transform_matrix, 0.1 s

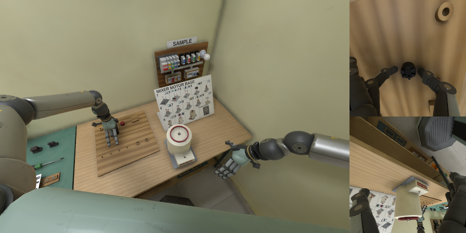R 386 -212 949, 14 45 -88, -95 31 1, 126, tips 0 -91 135, 23 90 136, 0 90 136, -23 90 137. L 525 463 848, -2 0 -100, 96 29 -2, 43, tips 0 31 145, 23 -103 129, 0 -29 147, -23 -100 131. Base. Head 7 51. Camera 130 8 1570, 62 7 -78, 11 -99 0
right matrix: -0.281 -0.949 0.142 0.386 -0.836 0.315 0.450 -0.212 -0.472 0.008 -0.882 0.949; gripper: 0.126; thumb: 0.000 -0.091 0.135; index: 0.023 0.090 0.136; middle: 0.000 0.090 0.136; ring: -0.023 0.090 0.137
left matrix: -0.293 0.956 -0.020 0.525 0.956 0.293 -0.001 0.463 0.005 -0.019 -1.000 0.848; gripper: 0.043; thumb: 0.000 0.031 0.145; index: 0.023 -0.103 0.129; middle: 0.000 -0.029 0.147; ring: -0.023 -0.100 0.131
base: 0.000 0.000 0.000
head: 0.115 0.890

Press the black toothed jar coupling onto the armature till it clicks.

right matrix: -0.281 -0.949 0.141 0.387 -0.836 0.315 0.450 -0.212 -0.472 0.009 -0.882 0.949; ring: -0.023 0.090 0.136
left matrix: -0.292 0.956 -0.025 0.526 0.956 0.292 -0.003 0.463 0.004 -0.025 -1.000 0.848; index: 0.023 -0.103 0.128; middle: 0.000 -0.030 0.147; ring: -0.023 -0.103 0.129
